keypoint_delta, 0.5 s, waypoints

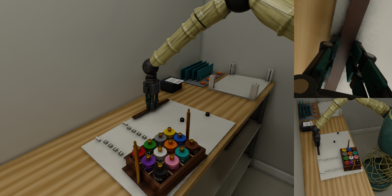R 0 494 898, -1 100 0, 68 1 -73, 23. Base. Camera 1390, -3 44 90, 100 6 0

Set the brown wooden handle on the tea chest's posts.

R516410342515500485483499518 B500500500
